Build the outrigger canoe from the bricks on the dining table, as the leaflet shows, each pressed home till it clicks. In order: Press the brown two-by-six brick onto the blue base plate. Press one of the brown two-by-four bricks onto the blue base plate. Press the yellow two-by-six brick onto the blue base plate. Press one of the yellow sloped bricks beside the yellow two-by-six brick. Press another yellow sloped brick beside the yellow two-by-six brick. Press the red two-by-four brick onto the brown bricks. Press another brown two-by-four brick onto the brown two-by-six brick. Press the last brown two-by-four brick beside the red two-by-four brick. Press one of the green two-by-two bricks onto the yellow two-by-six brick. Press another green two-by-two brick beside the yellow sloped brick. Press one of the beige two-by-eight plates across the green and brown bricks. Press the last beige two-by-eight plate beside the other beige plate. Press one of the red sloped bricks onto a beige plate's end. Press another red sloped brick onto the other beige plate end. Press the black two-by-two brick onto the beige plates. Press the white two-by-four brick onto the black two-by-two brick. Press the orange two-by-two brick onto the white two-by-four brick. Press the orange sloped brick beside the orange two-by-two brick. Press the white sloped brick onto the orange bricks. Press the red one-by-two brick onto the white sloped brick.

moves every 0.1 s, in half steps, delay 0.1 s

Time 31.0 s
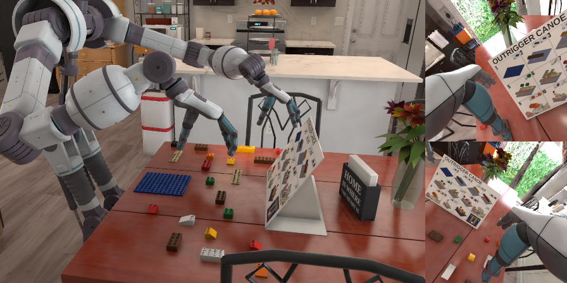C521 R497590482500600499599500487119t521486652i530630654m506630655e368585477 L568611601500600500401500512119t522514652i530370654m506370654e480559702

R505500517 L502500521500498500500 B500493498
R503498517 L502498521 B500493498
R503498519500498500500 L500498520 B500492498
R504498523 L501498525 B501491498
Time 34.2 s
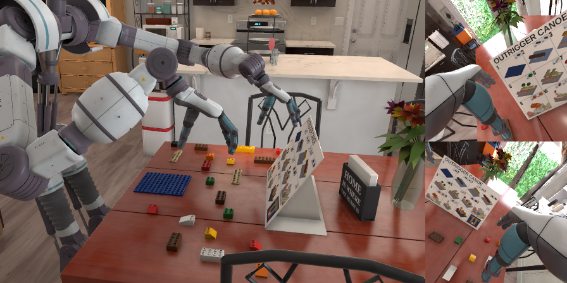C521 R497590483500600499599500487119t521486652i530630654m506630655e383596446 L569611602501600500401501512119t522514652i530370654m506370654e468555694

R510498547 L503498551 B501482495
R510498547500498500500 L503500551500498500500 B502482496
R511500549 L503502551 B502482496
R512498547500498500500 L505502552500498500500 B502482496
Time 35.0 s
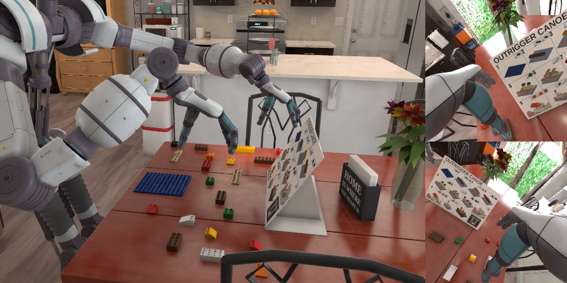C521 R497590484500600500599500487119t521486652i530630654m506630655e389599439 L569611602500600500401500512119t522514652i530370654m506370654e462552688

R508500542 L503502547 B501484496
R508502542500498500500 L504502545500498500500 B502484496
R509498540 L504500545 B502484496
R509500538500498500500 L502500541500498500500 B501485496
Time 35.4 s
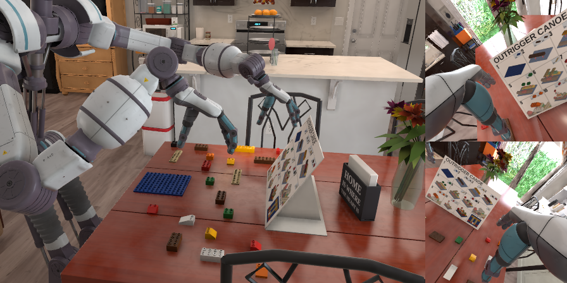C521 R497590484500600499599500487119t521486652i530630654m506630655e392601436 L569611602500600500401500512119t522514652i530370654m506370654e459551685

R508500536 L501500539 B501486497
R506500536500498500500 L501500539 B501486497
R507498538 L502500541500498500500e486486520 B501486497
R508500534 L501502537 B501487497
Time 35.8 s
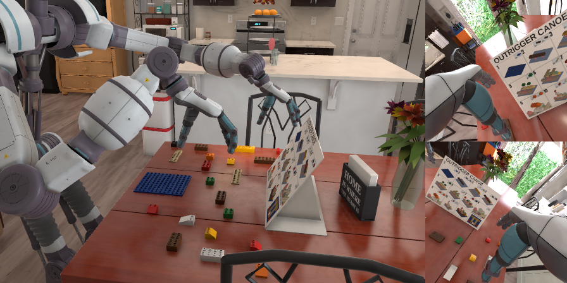C521 R497590484500600500599500487119t521486652i530630654m506630655e394601434 L569611602500600500401500512119t522514652i530370654m506370654e456550682

R506500532 L502498533 B501487497
R507502530500498500500 L502500533 B501488497
R507500528 L502502531500498500500 B501489497
R505498527 L503498529 B501490497
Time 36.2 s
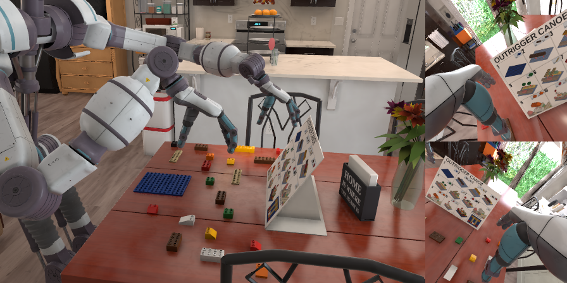C521 R497590484500600499599500487119t521486652i530630654m506630655e396602433 L569611603500600500401500512119t522514652i530370654m506370654e454548680

R505500527 L501500529 B501490497
R506500523500498500500 L501500527 B501491498
R505498519 L502500523 B501491498
R505498519 L500500520 B501492498
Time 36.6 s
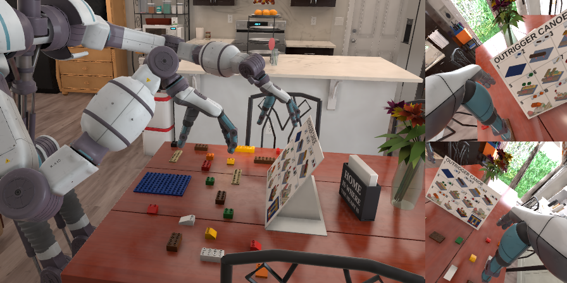C521 R497590484500600499599500487119t521486652i530630654m506630655e397602431 L569611603500600500401500512119t522514652i530370654m506370654e452548677

R503500519 L501500518500498500500 B500493498
R503502517 L501500518 B500494499
R503500515 L501500516 B500495499
R502500513 L501500514 B501495499
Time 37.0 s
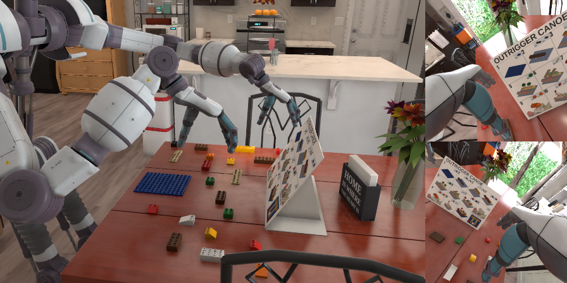C521 R497590484500600500599500487119t521486652i530630654m506630655e398603430 L569611602500600500401500512119t522514652i530370654m506370654e451547675

R502500509 L502500511 B501496499
R503502507 L500502508 B500497499
R503500505 L501500506 B500498499
R499498506500498500500
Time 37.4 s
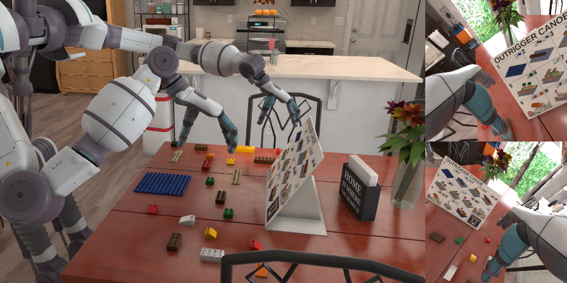C521 R497590484500600500599500487119t521486652i530630654m506630655e399603430 L569611603500600500401500512119t522514652i530370654m506370654e450547675

B500499500
L500502500
R502502500
hold
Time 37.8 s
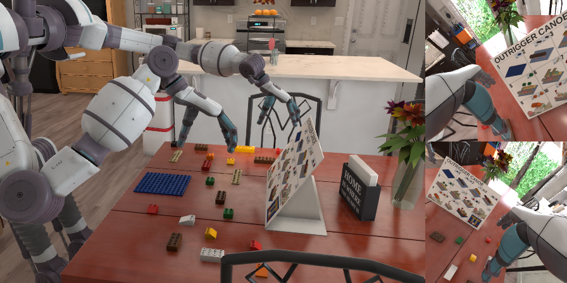C521 R497590484500600499599500487119t521486652i530630654m506630655e399603430 L569611603500600500401500512119t522514652i530370654m506370654e450547674

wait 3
Li501500500
Li502500500m501500500
Li503500500m502500500
Lm503500500
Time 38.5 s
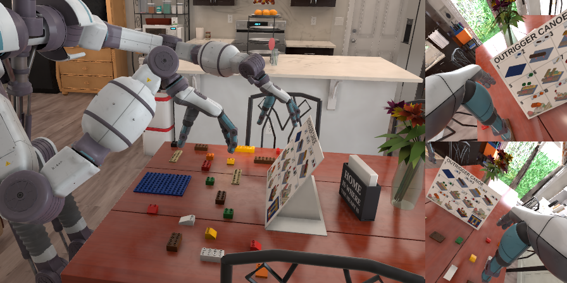C521 R497590484500600500599500487119t521486652i530630654m506630655e399603430 L569611602500600500401500512119t522514652i531371654m506370654e450547674

hold
Li501500500
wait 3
Ri501500500
Ri502500500m501500500
Ri503500500m503500500
hold
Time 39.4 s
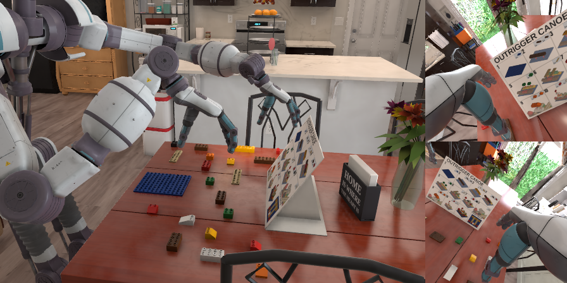C521 R497590484500600500599500487119t521486652i531629654m506630655e399603430 L569611602500600500401500512119t522514652i534371654m509370654e450547674

Rm502500500
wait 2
Ri501500500
R501502506t500502501i501495501m500497500 L500502502500504500500t500498501i500505501m500503500
R506506523t500506501i500491501m500494500 L499504504500512500500t500494501i500509501m500506500
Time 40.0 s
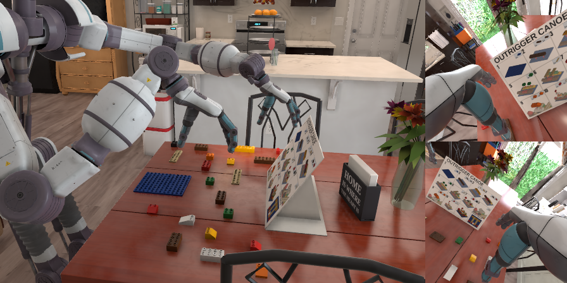C521 R497590484500600500599500487119t521486652i533629654m509630655e399603430 L569611602500600500401500512119t522514652i534371654m509370654e450547674

R513514551t500509501i500489500m500491500 L496508509500526500500t500491501i500511500m500509500
R522524588500502500500t500511501i500489500m500490500 L492516519500544500500t500489501i500511500m500510500
R527532615t500511501i500490500m500489500 L491524525500558502500t500489501i500510500m500511500
R529540626500504500500i500490500m500489500 L493528529498562502500i500510500m500511500
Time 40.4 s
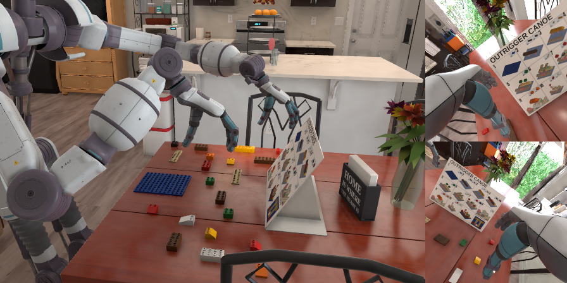C521 R499593493500600500599500487104t521494653i533617654m509621654e403604436 L568613604500600501404500529104t522506653i533383654m509379654e448547676

R530544624i500489500m500489500e540508579 L493530525498562500500i500511500m500511500
R529552619t500501498i500489500m500489500e547482541 L491534525498564500500t499499498i500511500m500511500
R527560617498502498500t500504499i500495500m500489500e560450505 L490538522498564502500t500495499i500505500m500511500
R524572600t500508499i500495500m500494500e548456503 L489546524498566502500t500492499i500505500m500505500
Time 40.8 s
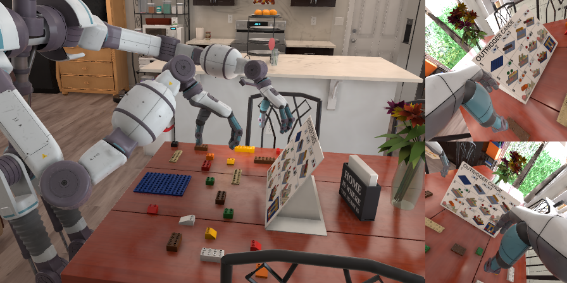C521 R506602519499600500599501485082t522502654i533603655m509607654e412605451 L566619609501600501426500567082t522498654i533397655m509393654e448549676

R520584577502502500500t500510500i500496500m500495500e519490520 L489554524498570502500t500490500i500504500m500505500
R512596547t500511500m500496500e487522524 L487566528500574502500t500490500m500504500
R504604521t500504500e470534511 L489570528502576502500t500496500m500503500
R499608504t500515499i500491499m500491498e462536499 L489570526502570502500t501485499i500508499m500509498
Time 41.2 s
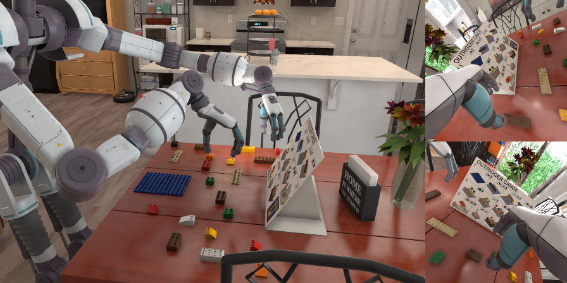C521 R510618535499600499599501483065t522513653i533598655m509599655e418601454 L564630614500600499466501594065t522487653i533402655m509401654e452556668

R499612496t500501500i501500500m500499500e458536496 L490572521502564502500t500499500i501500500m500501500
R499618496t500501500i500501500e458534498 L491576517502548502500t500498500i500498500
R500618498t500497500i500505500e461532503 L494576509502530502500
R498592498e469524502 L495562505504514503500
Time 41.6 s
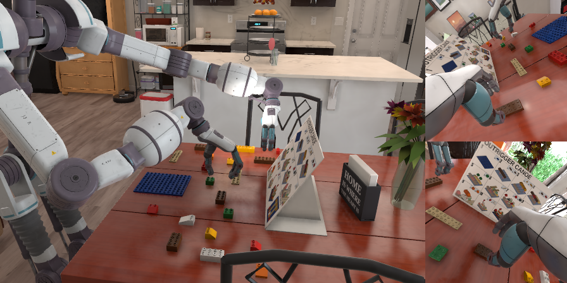C521 R510638536499600499599501484053t522520653i534594654m509595654e411608455 L562643619501600499506501600054t522480653i534406654m509405654e463562650

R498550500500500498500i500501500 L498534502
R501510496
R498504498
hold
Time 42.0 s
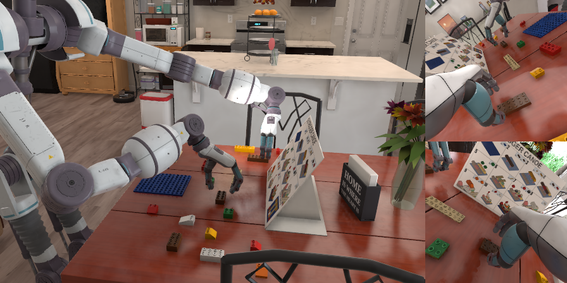C521 R511652536500600499599500484058t522519653i534598654m509597654e407611455 L562652620500600500515500599058t522481653i534403654m509403654e466564642

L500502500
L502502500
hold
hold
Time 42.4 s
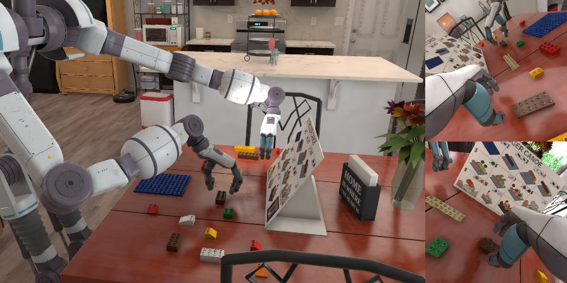C521 R510653535500600499599500484058t522519653i534598654m509597654e407611455 L561653620499600500515500599058t522481653i534403654m509403654e466564642

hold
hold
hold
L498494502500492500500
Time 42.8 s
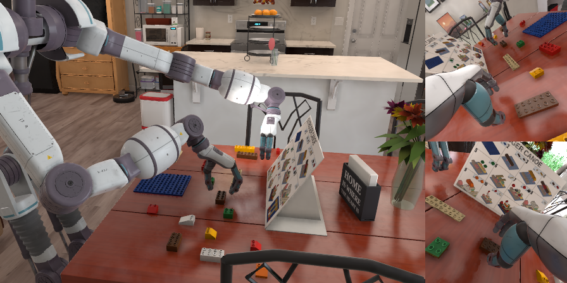C521 R510653535500600499599500484058t522519653i534598654m509597654e407611455 L561653620499600500515500599058t522481653i534403654m509403654e466564642

L495488503500480500500
L490488508500460500500
L486494510498442498500
L481498513498430498500
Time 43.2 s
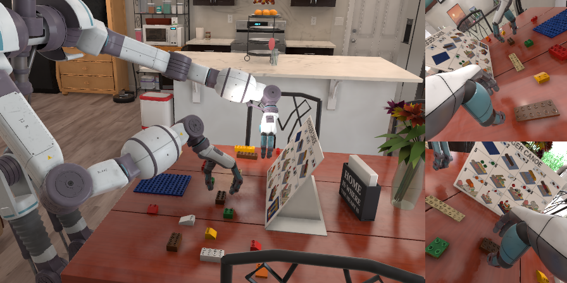C521 R510653535500600499599500484058t522519653i534598654m509597654e407611455 L560651620499600501496499600058t522481653i533403654m509403654e461565651

L481498513498426498500e421482607
L484498511498424498500
L484500511498424498500
L484500509496432497500
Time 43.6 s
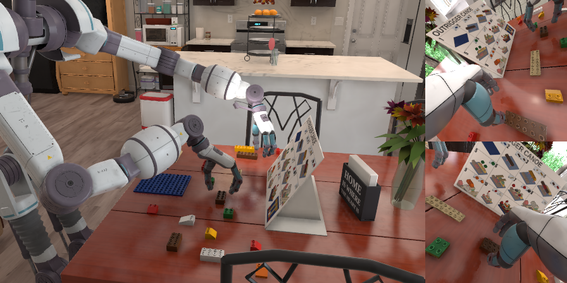C521 R510653536500600499599500484058t522519653i534598654m509597654e407611455 L558651623499600502453498588058t522481653i533403654m509403654e446562672

L484500507498440498500
L486500508498446498500
L489498506498448498500
L488500508498450498500e476494522
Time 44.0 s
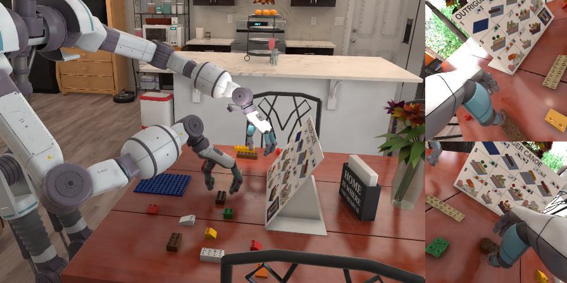C521 R510653535500600499599500484058t522519653i534598654m509597654e407611455 L554651625499600500417499556058t522481653i533403654m509403654e438556681

L489500506500448498500e473514515
L486502508500444500500e468534508
L486500508500440500500e471540503
L486500510502434500500e478538498
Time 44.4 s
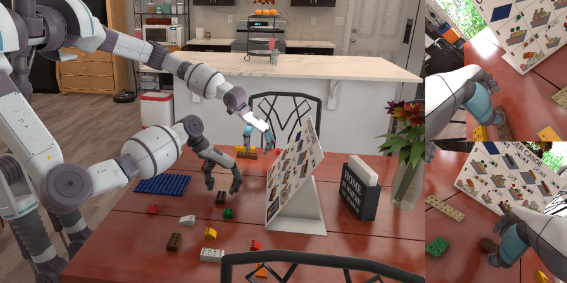C521 R510653535500600499599500484058t522519653i534598654m509597654e407611455 L552651626499600499404499527058t522481653i533403654m509403654e433557685

L486502512504428499500e489532494
L485500514504424499500
L485498514502424498500
L484500511502424500500
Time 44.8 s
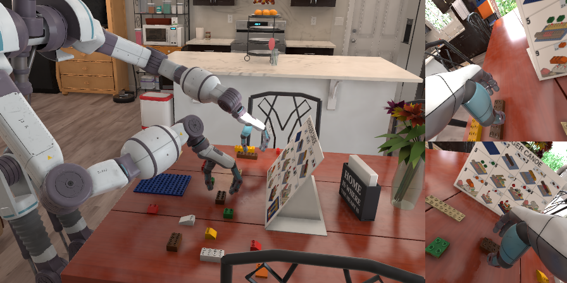C521 R510653535500600499599500484058t522519653i534598654m509597654e407611455 L549651629500600499404500472058t522481653i533403654m509403654e430564684

L482502511504424503500
L482502511504424503500e526538458
L482504511504424503500e529536455
L484502511504426503500
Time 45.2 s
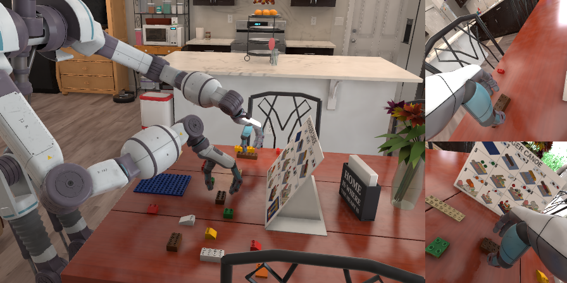C521 R510653535500600499599500484058t522519653i534598654m509597654e407611455 L546651631501600499432500427058t522481653i533403654m509403654e433571678

L484502509504430503500e533530451
L486506508504446503500e530518461
L491510504501464504500e522512471
L493512503501480504500
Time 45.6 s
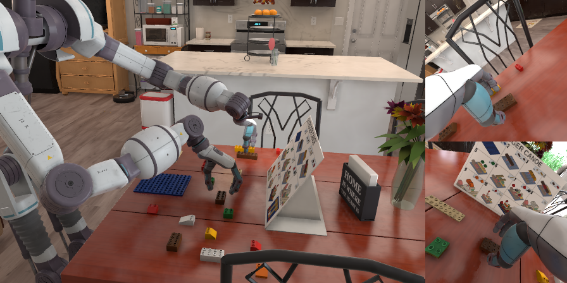C521 R510653535500600499599500484058t522519653i534598654m509597654e407611455 L543651633501600500468500405058t522481653i533403654m509403654e438577670

L496510499
hold
hold
L500502500
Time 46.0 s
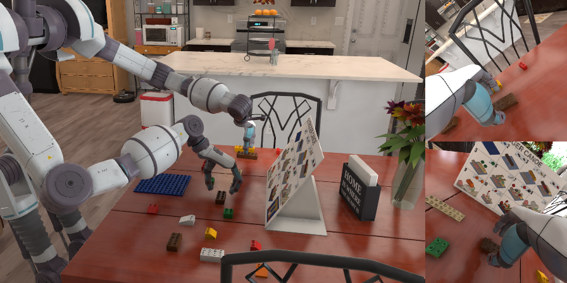C521 R510653535500600499599500484058t522519653i534598654m509597654e407611455 L542653633500600500474500403058t522481653i533403654m509403654e439578668

hold
hold
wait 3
L500514498t500497500i500503500m500503500
L502530498500500498500t500493500i500507500m500507500
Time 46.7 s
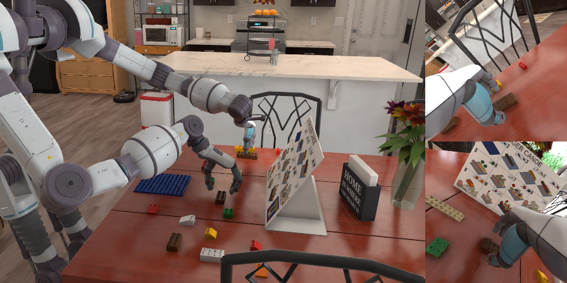C521 R510653535500600499599500484058t522519653i534598654m509597654e407611455 L542653633500600500474500403058t522481653i533403654m509403654e439578667

L500536498t500490500i500510500m500510500
L500528500t499489500i500511500m500511500
L500514500t499490500i500511500m500511500
L500506500t500492500i500505500m500505500
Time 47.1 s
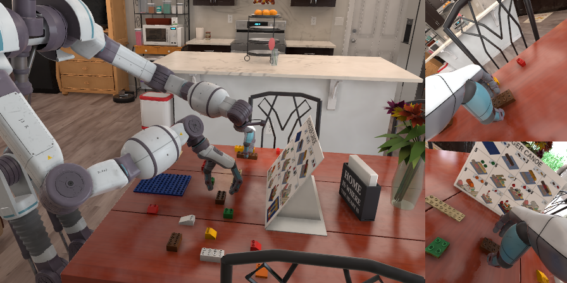C521 R510653535500600499599500484058t522519653i534598654m509597654e407611455 L543659633500600500474500403039t522472653i533412655m509413655e439581666

Lt500497500i500505500m500504500
Lt501495498i500503499m500503498
Lt502482494i499510497m500510496
Lt503469489i498515495m499515494
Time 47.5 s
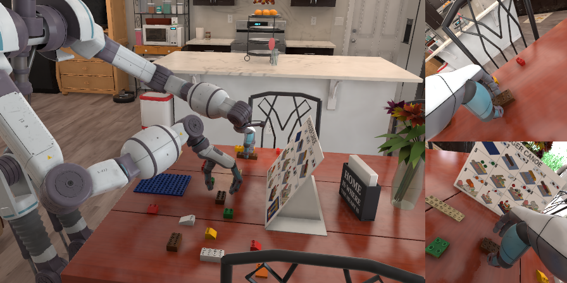C521 R510653535500600499599500484058t522519653i534598654m509597654e407611455 L543659633500600500474500403029t521467653i534418655m509418655e439581665

Lt503467488i498516495m499515494
Lm499516494
Lt504467488i498517494m499517493
L496490497500504500500t504469489i498517495m499516494
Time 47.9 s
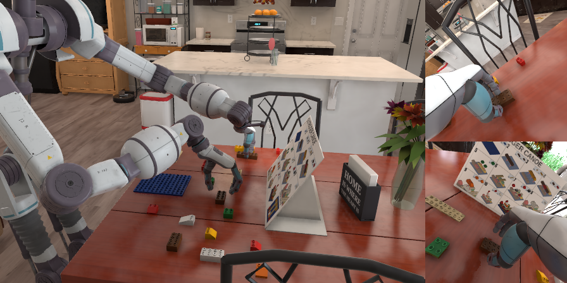C521 R510653535500600499599500484058t522519653i534598654m509597654e407611455 L543659633500600500474500403025t521465652i534419654m509419654e439581665

L487470492500514500500t503471490i498516495m499515494
L473456481500530500500t503473491i498514496m499514495
L455458469498550500500t503475492i498513496m499513495e464454564
L441470458498564502500t503476493i498512497m499512496e456446573
